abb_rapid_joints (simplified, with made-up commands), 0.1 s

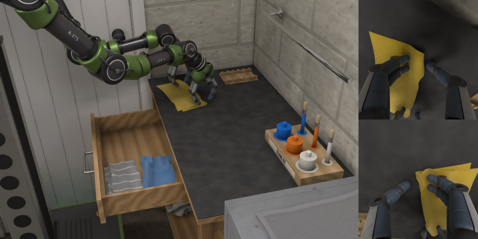R joints -31 31 56 -20 -49 -149, 643 76 819, 3 0 -100, -99 -13 -3, 35, tips 0 -26 146, 12 26 147, -12 26 147. L joints 2 10 87 -13 -61 -160, 589 261 818, -3 0 -100, 94 33 -3, 33, tips 0 25 146, 12 -25 147, -12 -25 146. Torso joints 658. Base. Camera 251 -1362 1649, 17 83 -53, 97 -22 -5
T_ROB_R: MoveAbsJ [-30.5,30.7,56.2,-20.0,-49.4,-149.2], v10, fine, tool0;
T_ROB_R: g_MoveTo 35.0;
T_ROB_R: Set_thumb [0.0,-26.2,145.6];
T_ROB_R: Set_index [11.5,26.3,146.8];
T_ROB_R: Set_middle [-11.5,25.7,146.8];
T_ROB_L: MoveAbsJ [2.0,10.2,87.1,-12.9,-60.8,-160.1], v10, fine, tool0;
T_ROB_L: g_MoveTo 33.5;
T_ROB_L: Set_thumb [0.0,25.5,145.5];
T_ROB_L: Set_index [11.5,-25.1,146.6];
T_ROB_L: Set_middle [-11.5,-25.1,146.4];
Set_torso [658.3];
Set_base [0.0,0.0,0.0];

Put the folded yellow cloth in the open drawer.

T_ROB_R: MoveAbsJ [-30.1,31.4,54.9,-19.9,-48.6,-149.4], v60, fine, tool0;
T_ROB_R: g_MoveTo 32.9;
T_ROB_R: Set_thumb [0.0,-25.8,145.9];
T_ROB_R: Set_index [11.5,23.4,146.8];
T_ROB_R: Set_middle [-11.5,23.7,147.2];
T_ROB_L: MoveAbsJ [2.0,10.2,86.6,-12.9,-60.7,-160.0], v20, fine, tool0;
T_ROB_L: g_MoveTo 37.4;
T_ROB_L: Set_thumb [0.0,29.5,146.5];
T_ROB_L: Set_index [11.5,-25.2,147.2];
T_ROB_L: Set_middle [-11.5,-25.1,147.3];
Set_base [0.0,0.1,0.0];
